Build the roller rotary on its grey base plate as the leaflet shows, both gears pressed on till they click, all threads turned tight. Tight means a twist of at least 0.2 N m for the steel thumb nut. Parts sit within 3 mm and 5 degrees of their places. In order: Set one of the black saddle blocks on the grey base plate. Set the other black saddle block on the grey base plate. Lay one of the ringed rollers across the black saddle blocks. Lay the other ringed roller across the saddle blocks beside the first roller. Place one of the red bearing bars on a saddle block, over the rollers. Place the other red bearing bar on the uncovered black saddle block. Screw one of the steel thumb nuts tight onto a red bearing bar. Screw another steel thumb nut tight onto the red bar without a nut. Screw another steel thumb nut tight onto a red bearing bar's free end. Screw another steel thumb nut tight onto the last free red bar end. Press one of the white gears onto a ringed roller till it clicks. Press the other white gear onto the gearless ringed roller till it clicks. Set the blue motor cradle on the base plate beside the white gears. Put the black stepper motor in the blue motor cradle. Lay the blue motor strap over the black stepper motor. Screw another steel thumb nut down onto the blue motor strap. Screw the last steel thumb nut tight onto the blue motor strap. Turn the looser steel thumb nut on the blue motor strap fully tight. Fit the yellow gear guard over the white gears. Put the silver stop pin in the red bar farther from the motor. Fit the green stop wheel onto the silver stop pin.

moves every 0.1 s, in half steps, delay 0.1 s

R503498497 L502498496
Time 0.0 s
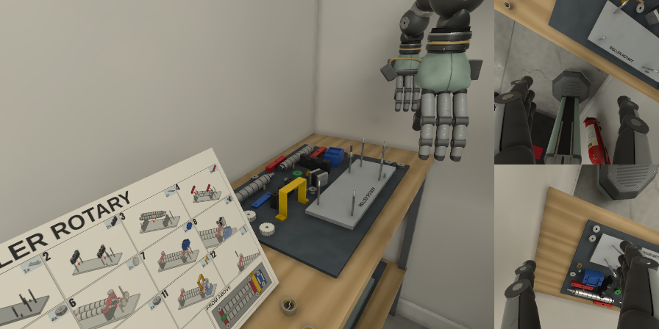C525 R622562488500600500475500403126t500425645i523574647m500574647r477574647e684451459 L579550376500600499525501597126t500576645i523426647m500426647r477426647e593462303

L502498485
L503498465e506484473
L504498439e505478449
R502496496 L504498415e497484425
L503500402
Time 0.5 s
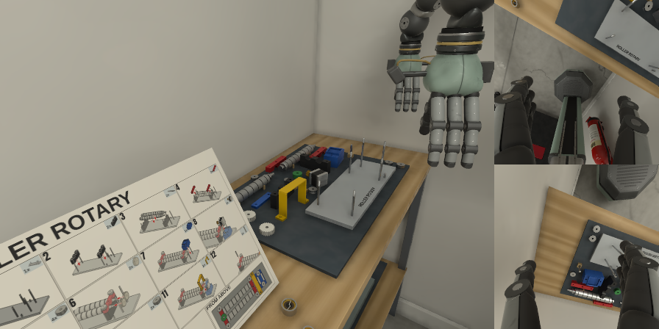C525 R622562488500600500475500403126t500425645i523574647m500574647r477574647e684451459 L580550367500600499525501597126t500576645i523426647m500426647r477426647e594459297

L502500398
L504500397500500500500
L505498401
L504498400
L504498400e520504412
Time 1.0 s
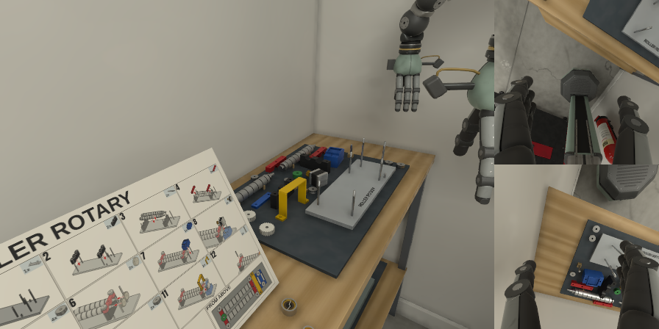C525 R622562488500600500475500403126t500425645i523574647m500574647r477574647e684451459 L580550338500600500525500597126t500576645i523426647m500426647r477426647e594459266

L504500400e524508408
L505502398500500500500e527514411
L504508397e528522412
L502518401e527530416
L503534411e519538429
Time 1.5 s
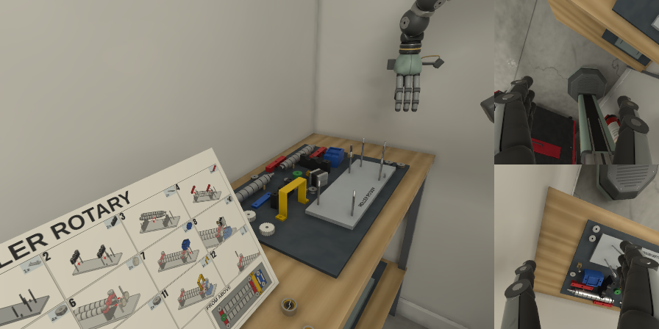C525 R622562488500600500475500403126t500425645i523574647m500574647r477574647e684451459 L581552314500600500525500597126t500576645i523426647m500426647r477426647e600462245

L502552425e510542442
L503556446e503538462
L503544465
L502526482
L502510493
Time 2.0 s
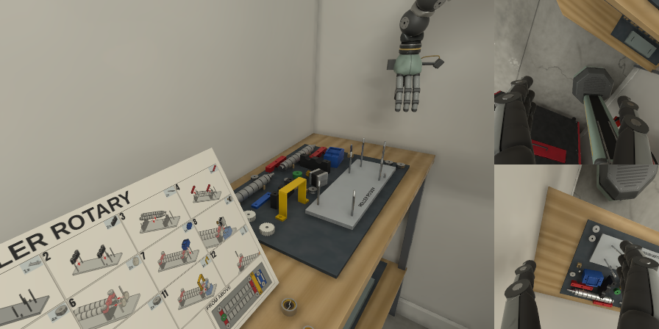C525 R622562488500600500475500403126t500425645i523574647m500574647r477574647e684451459 L581564298500600500525500597126t500576645i523426647m500426647r477426647e604472231

hold
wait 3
L503498497
R503496497
L503496497
hold
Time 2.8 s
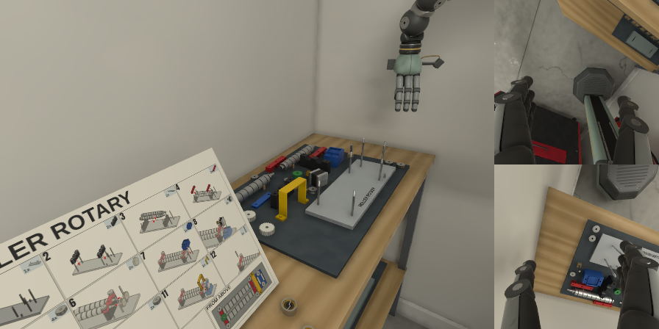C525 R622561488500600500475500403126t500425645i523574647m500574647r477574647e684451459 L581565298500600500525500597126t500576645i523426647m500426647r477426647e604473230

R503498497
hold
hold
R501492499e496494501 L501494499e499494501
R501480499e496482501 L501482499e499482501
R501468499e496470501 L503468497e499470501
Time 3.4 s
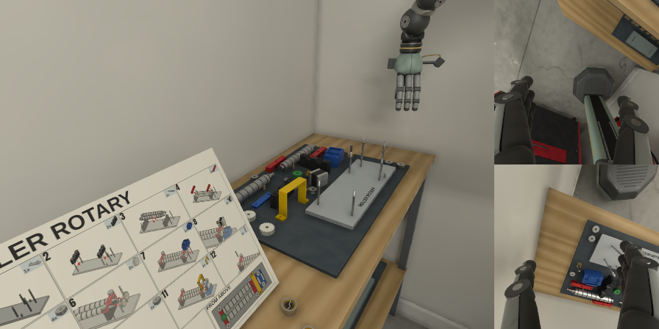C525 R622560488500600500475500403126t500425645i523574647m500574647r477574647e684451459 L581563298500600500525500597126t500576645i523426647m500426647r477426647e604472230

R503458497e497462500 L503458497e499460501
R503450497e497456497 L503452497e501456501
R501446499e497454497 L501448499e501456501
R503452500e496458498 L501454499e499458501
R501456499e496460501 L501458499e499458501
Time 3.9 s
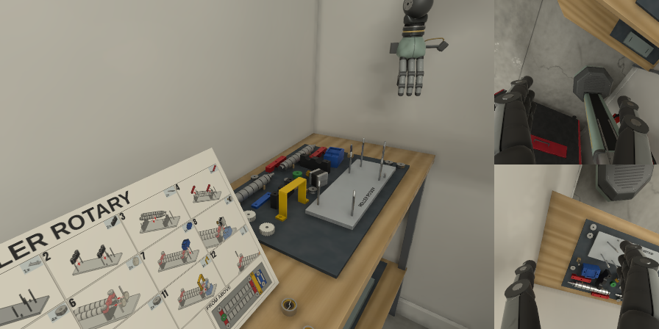C525 R622548488500600500475500403126t500425645i523574647m500574647r477574647e684440458 L581551298500600500525500597126t500576645i523426647m500426647r477426647e604462230

R501460499e496460501 L501460499e499460501
R501458499e496460501 L501456499e499460501
R503460497e496460501 L503460500e497460503
R503458497e496460501 L503460500e497460503
R501456499e496460501 L501458499e499458501
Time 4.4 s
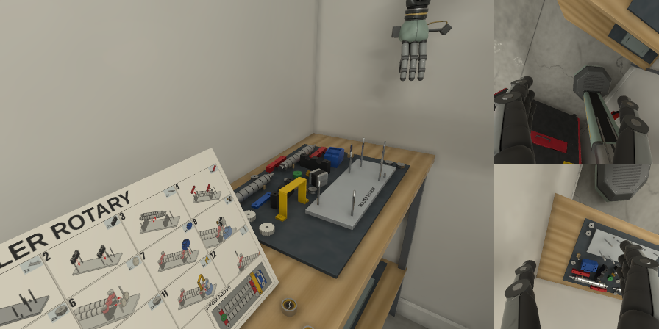C525 R622536488500600500475500403126t500425645i523574647m500574647r477574647e684427458 L581539298500600500525500597126t500576645i523426647m500426647r477426647e604449230

R501456499e496460501 L501456499e499458501
R503460497e496460501 L503460497e499460501
R503458497e494460500 L503458497e499460501
R503460500e496462501 L501460499e499460501
R503458500e496462501 L501460499e499460501
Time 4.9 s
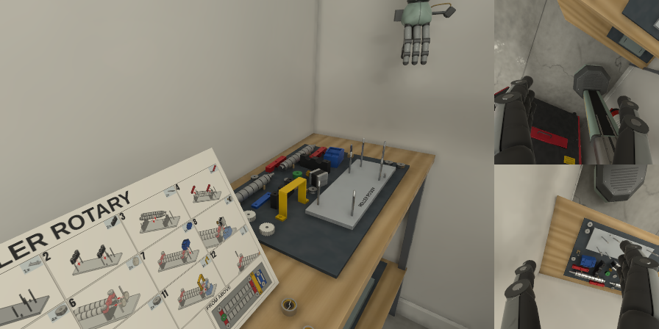C525 R622525488500600500475500403126t500425645i523574647m500574647r477574647e685416458 L581528298500600500525500597126t500576645i523426647m500426647r477426647e604438230

R501458499e496460501 L501460499e499460501
R501460499e493460501 L501462499e499460501
R503468497e493464504 L503468497e494464503
R503480497e494476505 L503480497e494474503
hold
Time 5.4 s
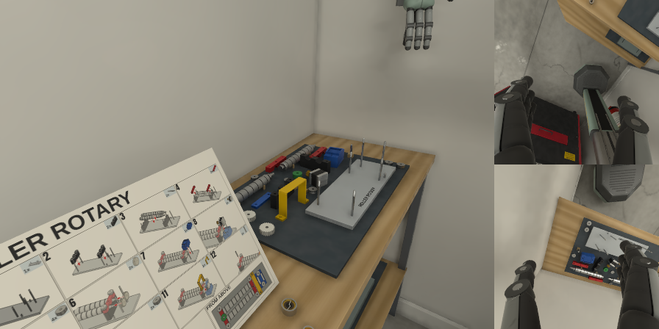C525 R622517488500600500475500403126t500425645i523574647m500574647r477574647e684407458 L581520298500600500525500597126t500576645i523426647m500426647r477426647e604429230

hold
R501496499
hold
hold
B501501499
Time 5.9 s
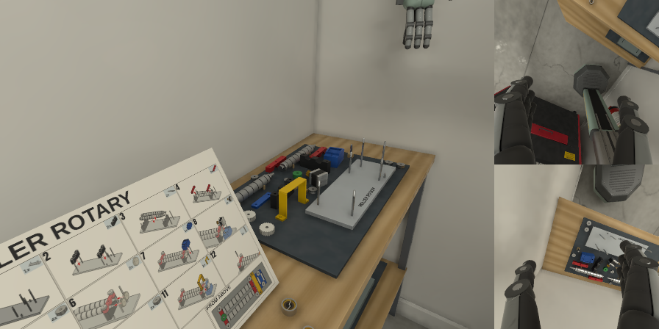C525 R622516488500600500475500403126t500425645i523574647m500574647r477574647e684406459 L581519298500600500525500597126t500576645i523426647m500426647r477426647e604428230

B505504496
L501498499 B514510491
B524516484
B532523478
B539528473
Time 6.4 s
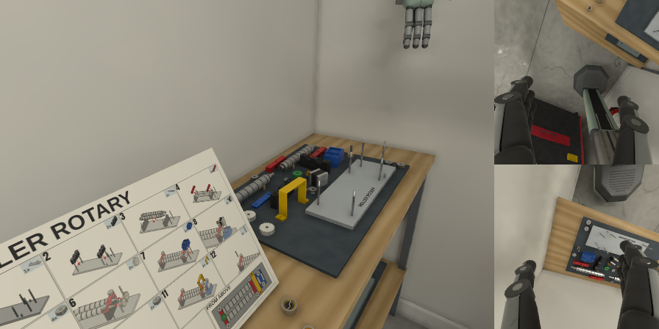C525 R620516487500600500471500404126t500425645i523574647m500574647r477574647e679406455 L570519299500600500530500595126t500576645i523426647m500426647r477426647e589428230

B547532468
B551534465
B553536463
B554537462
B555537462
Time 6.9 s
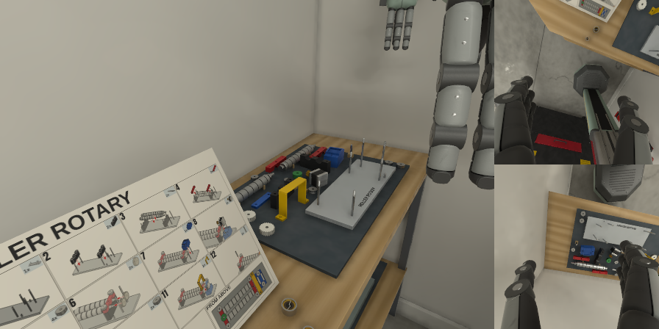C525 R608516485500600500460500409126t500425645i523574647m500574647r477574647e666406448 L537520304500600500541500591126t500576645i523426647m500426647r477426647e554428233

B553536464
B548533466
B542529470
B536525475
B529520480
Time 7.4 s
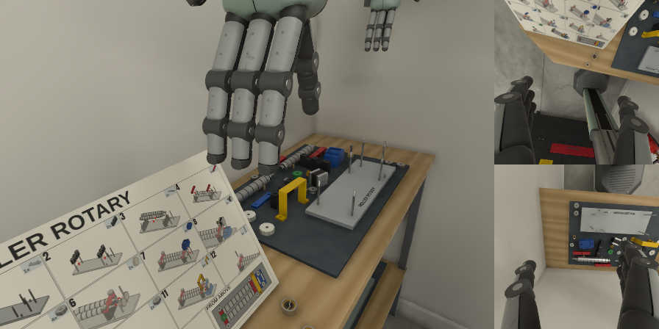C525 R597516485501600500448500415126t500425645i523574647m500574647r477574647e649406439 L502520315500600500553500585126t500576645i523426647m500426647r477426647e504428244

B520514486
B510508492
hold
hold
hold
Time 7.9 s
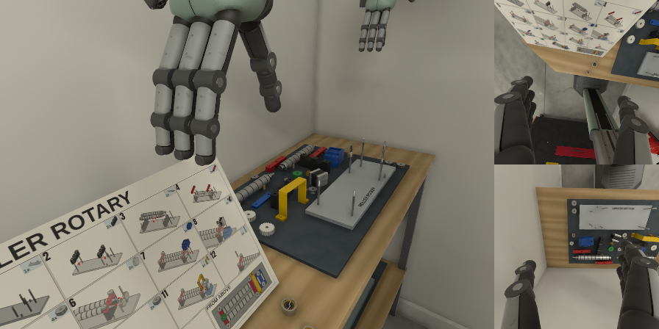C525 R595516485500600500445500416126t500425645i523574647m500574647r477574647e645406438 L495519318500600500555500583126t500576645i523426647m500426647r477426647e495428247

hold
hold
hold
hold
hold
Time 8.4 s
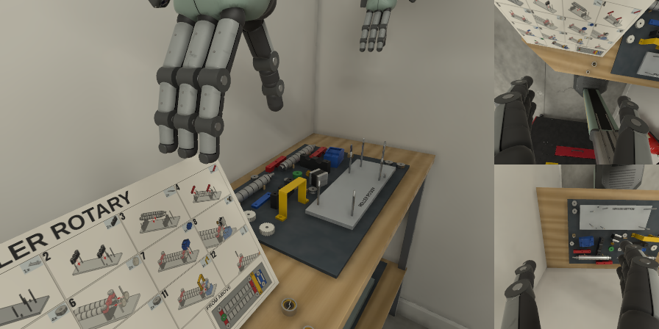C525 R595516486500600500445500416126t500425645i523574647m500574647r477574647e645406438 L495519319500600500555500583126t500576645i523426647m500426647r477426647e496428247

hold
hold
hold
R502498501499502502500
R504498505498504508500
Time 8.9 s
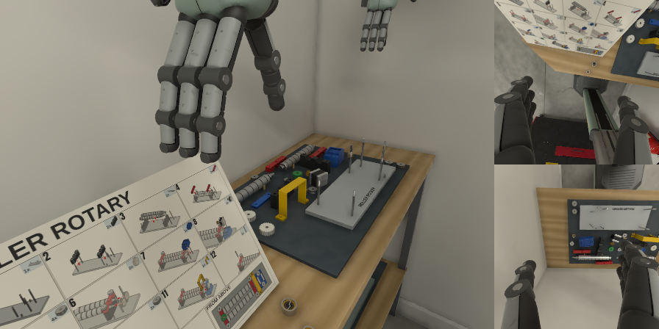C525 R596516486500600500445499417126t500425645i523574647m500574647r477574647e645406438 L496519319500600500555500583126t500576645i523426647m500426647r477426647e496428247

R509496505497506514500e532508500
R515494506496510520500e542510498
R517494507494512524500e553518500
R515498506491512529500e561528502
R509502505489512533500e568536501
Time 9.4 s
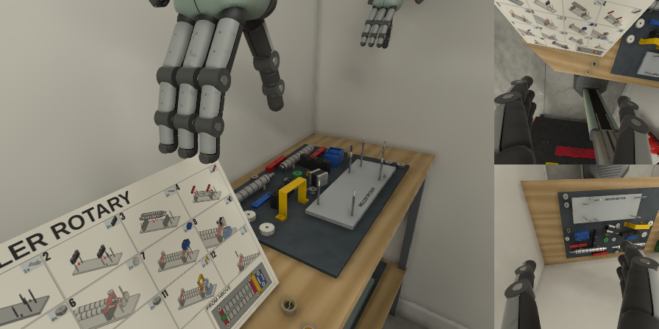C525 R598515488483598496440486422126t500425645i523574647m500574647r477574647e655409438 L496519319500600500555500583126t500576645i523426647m500426647r477426647e495428247

R503504504489512535500e570544502
R497506501488512539500
R491506495487508541500e569560504
R483508490485506540500e558562507
R474508485485504540500e548566508
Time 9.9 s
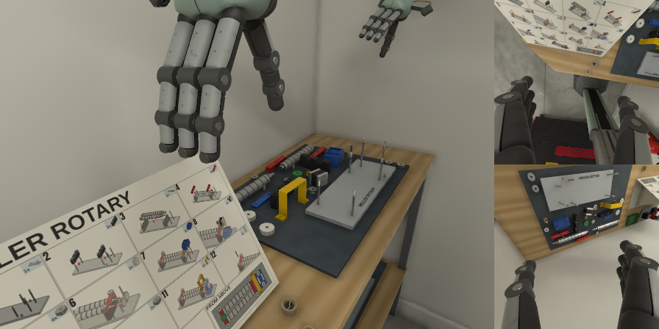C525 R596517488450585487443456431126t500425645i523574647m500574647r477574647e675421438 L496519319500600500555500583126t500576645i523426647m500426647r477426647e496428247

R466508483485502540500e543570510
R462506479487500536500e533570511
R460502478489498533500e524564511
R460500478491496529500e513560514
R465498481493496526500e509550512
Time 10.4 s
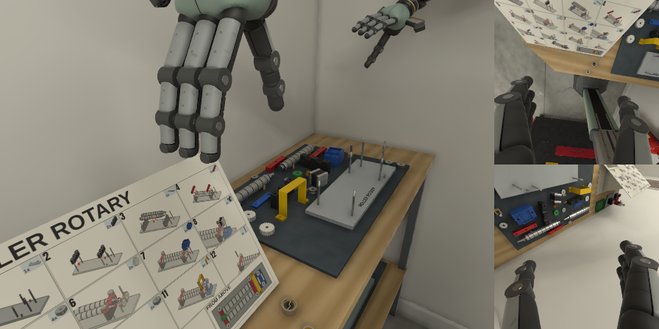C525 R586519484425562477461431439126t500425645i523574647m500574647r477574647e685439440 L496519319500600500555500583126t500576645i523426647m500426647r477426647e495428247

R470498481494496519500e503538511
R477496485494496515500e499530511
R484496487497498510500e502522505
hold
hold
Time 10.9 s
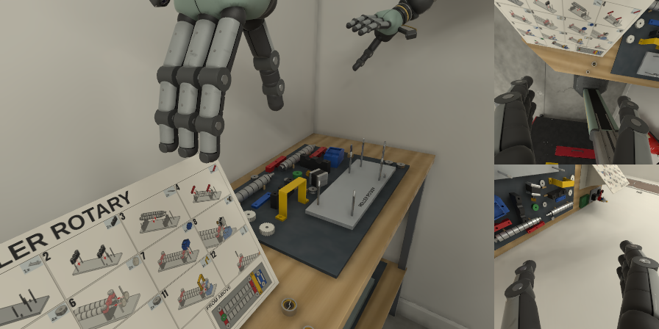C525 R579518480417549472474423441126t500425645i523574647m500574647r477574647e687448442 L496519319500600500555500583126t500576645i523426647m500426647r477426647e495428247

hold
R499500497
R498508499498502499500
R494522499495504497500
R489538499491506495500e492534514
R483554497489508491500e487548520
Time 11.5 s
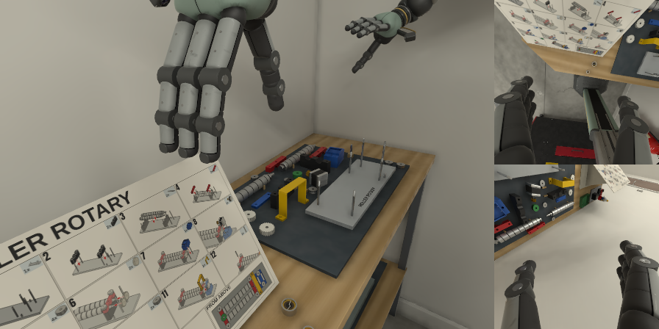C525 R578522481418550473472422444126t500425645i523574647m500574647r477574647e686452444 L496519319500600500555500583126t500576645i523426647m500426647r477426647e495428247

R476570494486510488500e482552524
R468586487485510485500e470556529
R458598477483508481500e456566533
R450604467484506475500
R446602461488502473500
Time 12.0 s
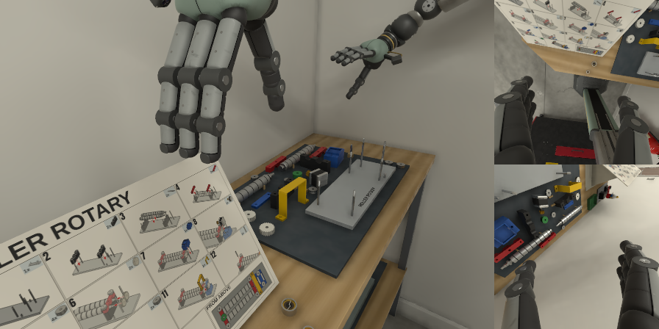C525 R571542479422555472459420457126t500425645i523574647m500574647r477574647e679465450 L496519319500600500555500583126t500576645i523426647m500426647r477426647e495428247

R445600451491498467500e422554537
R445596446495494463500e406542537
R445590446503488458500e386532540
R453576453510486457500e387518531
R466556470516486459500e391506524
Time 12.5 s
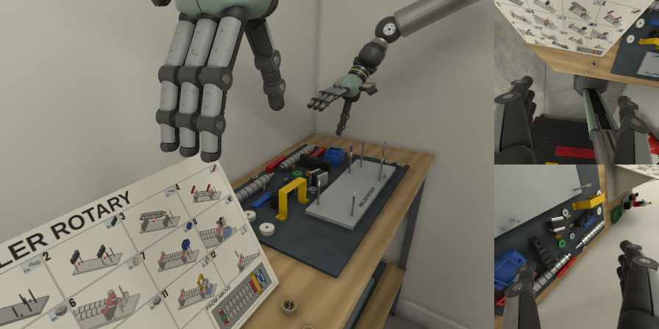C525 R557569467443574465438433460126t500425645i523574647m500574647r477574647e657478459 L496519319500600500555500583126t500576645i523426647m500426647r477426647e496428247

R476540482521484459500e386494519
R483524497527482460500e391482510
R489506512529484464500e396472506
R494494524530486466500e407468498
R496484532530488471500e418470495
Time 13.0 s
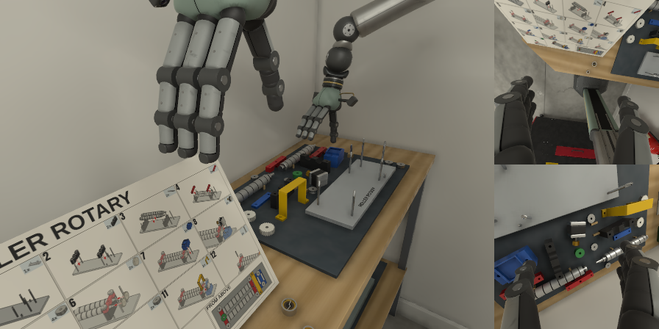C525 R551579466481596479426472439126t500425645i523574647m500574647r477574647e626473463 L496519319500600500555500583126t500576645i523426647m500426647r477426647e496428247

R498480533529490477500e432472494
R500478530523492483500e448478494
R501480523518494487500e461480492
R502488513
R503494504504500497500
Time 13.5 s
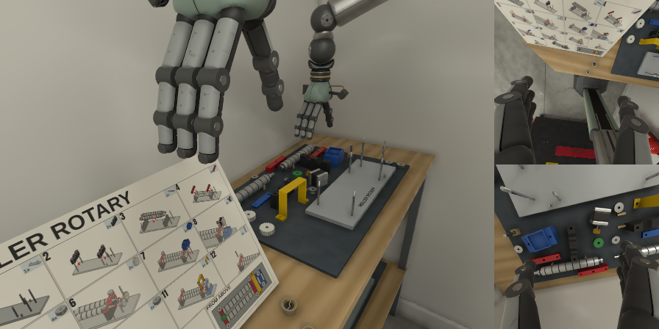C525 R551575474498600498428498430126t500425645i523574647m500574647r477574647e615468462 L496519319500600500555500583126t500576645i523426647m500426647r477426647e496428247

R502496501501500498500
R501498498
hold
Rt500501500i500499500m500499500r500499500
Rt500505500i500495500m500495500r500495500
R499500497t500508500i500492500m500492500r500492500
R499504497t500510500i500490500m500490500r500490500
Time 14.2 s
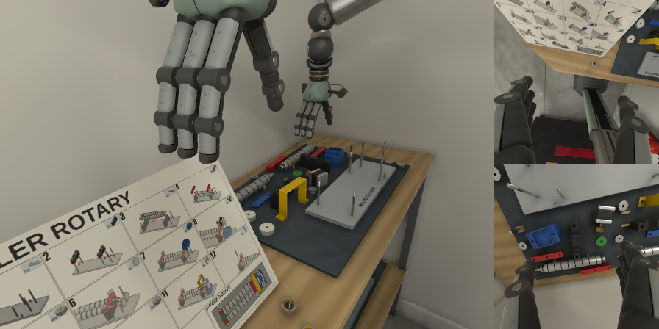C525 R551575475500600500429500430125t500428645i523570647m500570647r477570647e614467462 L496519319500600500555500583126t500576645i523426647m500426647r477426647e496428247

R501506498498500499500t500510500i500490500m500490500r500490500
R501508498t500508500i500490500m500490500r500490500
R501510498498500499500t500507499i500489499m500489499r500489499
R501512498499500497500t500506499i500489499m500489499r500489499
R503512499499500497500t500506500i500489500m500489500r500489500
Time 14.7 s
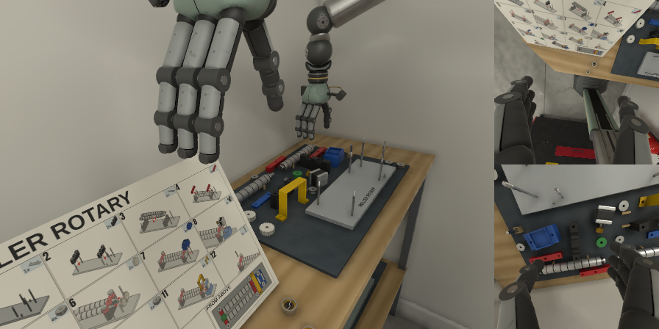C525 R550577474501600499429500430099t500439646i523556647m500556647r477556647e613469462 L496519319500600500555500583126t500576645i523426647m500426647r477426647e496428247

R501514498497500498500t500507499i500489500m500489500r500489500
R501516498497500498500t500508499i500489500m500489500r500489500
R501516498497500496500t500509500i500488500m500488500r500488500
R503516499497500496500t500510500i500488500m500488500r500488500
R501518498496500495500t500510500i500488500m500488500r500488500
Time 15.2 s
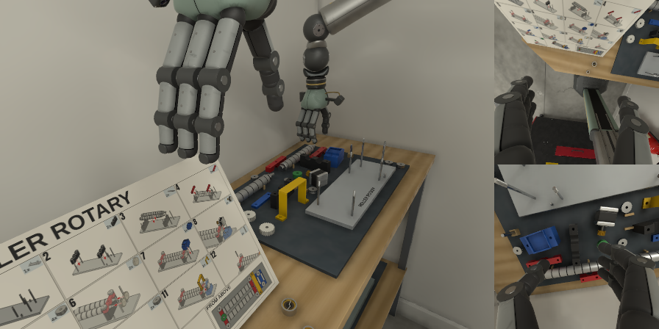C525 R550581475504600496429500430073t500449645i523540646m500540646r477540646e609471460 L496519319500600500555500583126t500576645i523426647m500426647r477426647e496428247

R501522498496500495500t500510500i500488500m500488500r500488500
R501524498496500495500t500510500i500490500m500490500r500490500
R501522498494500494500t500511500i500495500m500495500r500495500
R503522499494500494500t500512500i500497500m500497500r500497500
R501520498496500495500t500512500i500498500m500498500r500498500
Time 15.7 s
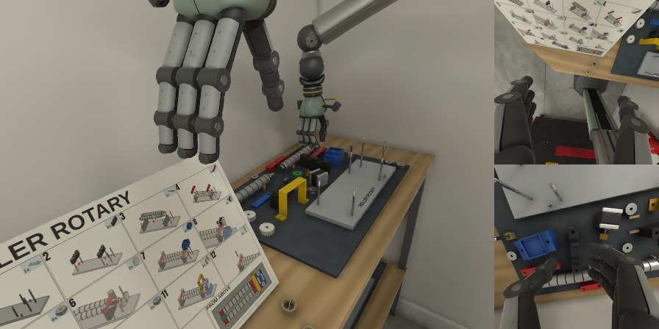C525 R550588475508599491429500430045t500462645i523524646m500524646r477524646e602476458 L496519319500600500555500583126t500576645i523426647m500426647r477426647e496428247

R501518498497500496500t500503500
R501518498497500498500t500516495i500490497m500490497r500490497
R501516498497500498500t500502500i500499500m500499500r500499500
R503516499497500496500t500504501i500501501m500501501r500501501
R503514499497500496500t500511497i500497499m500497499r500497499
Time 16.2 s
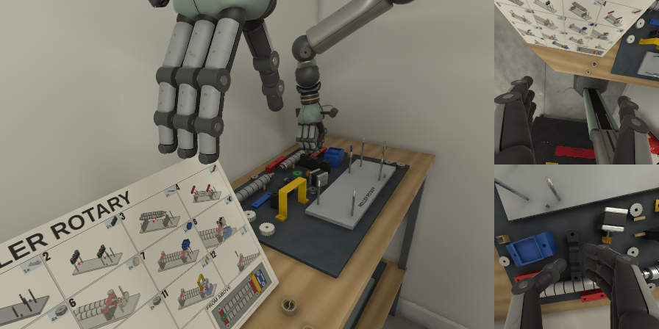C525 R550593475512599488429500430024t500477643i523518645m500518645r477518645e597480455 L496519319500600500555500583126t500576645i523426647m500426647r477426647e496428247

R501512498t500500501i500503501m500503501r500503501
R502510497498500499500
R504508497t500495502i500504501m500504501r500504501
R503506499
R503504499500500500500
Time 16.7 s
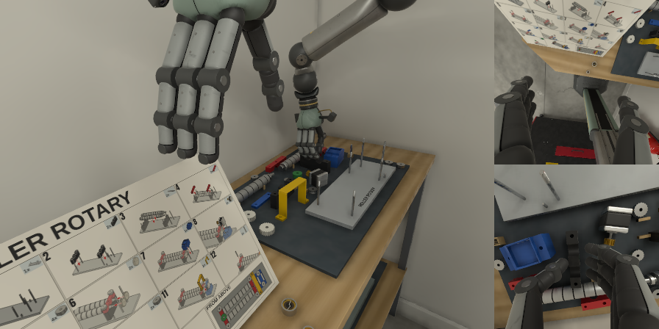C525 R550597475514598486429500430028t500477645i523522647m500522647r477522647e593484452 L496519319500600500555500583126t500576645i523426647m500426647r477426647e496428247

R504504497
R502502497498500499500
R501500498
hold
hold
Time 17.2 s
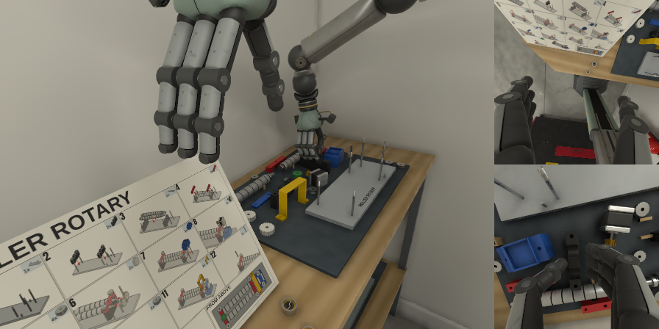C525 R550598475514598485429500430029t500476645i523522647m500522647r477522647e591485451 L496519319500600500555500583126t500576645i523426647m500426647r477426647e496428247

R504498497
hold
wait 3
R504498497
hold
hold
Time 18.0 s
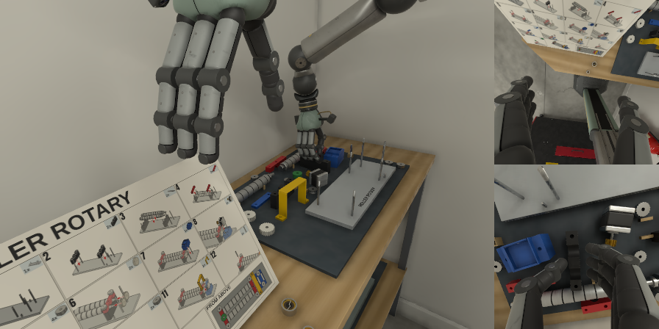C525 R550598475514598485429500430029t500476645i523522647m500522647r477522647e592485451 L496519319500600500555500583126t500576645i523426647m500426647r477426647e496428247

hold
R503514502
R502530505
R502536505
R502528505502500501500
R501516503
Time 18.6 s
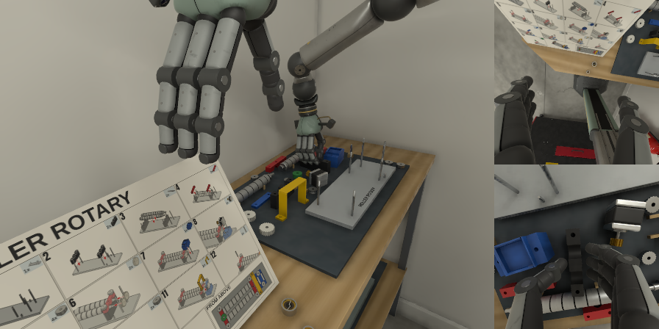C525 R550603476515598485429500430029t500476645i523522647m500522647r477522647e588490448 L496519319500600500555500583126t500576645i523426647m500426647r477426647e496428247

hold
hold
Rt500502500i500498500m500498500r500498500
Rt500505500i500495500m500495500r500495500
hold
